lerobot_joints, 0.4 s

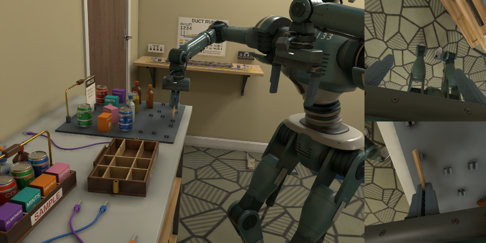R joints 82 91 -100 115 -98 74 -29, 331 -436 882, 0 0 -100, 81 -59 0, 3. L joints 107 46 -83 127 -69 97 -97, 321 145 1092, 0 0 -100, 0 -100 0, 110. Torso joints 408. Base. Camera 984 702 1304, -49 -80 -35, -86 50 6
{"right_j1.pos": 82.3, "right_j2.pos": 91.1, "right_j3.pos": -100.4, "right_j4.pos": 114.9, "right_j5.pos": -97.5, "right_j6.pos": 73.6, "right_j7.pos": -29.0, "right_grip.pos": 3, "left_j1.pos": 107.4, "left_j2.pos": 45.9, "left_j3.pos": -83.4, "left_j4.pos": 127.2, "left_j5.pos": -68.6, "left_j6.pos": 97.5, "left_j7.pos": -96.5, "left_grip.pos": 100, "t1.pos": 407.6, "forward.pos": 0.0, "left.pos": 0.0, "turn_left.pos": 0.0}

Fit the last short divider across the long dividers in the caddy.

{"right_j1.pos": 85.2, "right_j2.pos": 83.9, "right_j3.pos": -95.0, "right_j4.pos": 114.8, "right_j5.pos": -94.4, "right_j6.pos": 81.3, "right_j7.pos": -38.1, "right_grip.pos": 0, "left_j1.pos": 107.4, "left_j2.pos": 45.9, "left_j3.pos": -83.4, "left_j4.pos": 127.1, "left_j5.pos": -68.6, "left_j6.pos": 97.5, "left_j7.pos": -96.5, "left_grip.pos": 100, "t1.pos": 407.6, "forward.pos": 0.0, "left.pos": 0.0, "turn_left.pos": 0.0}
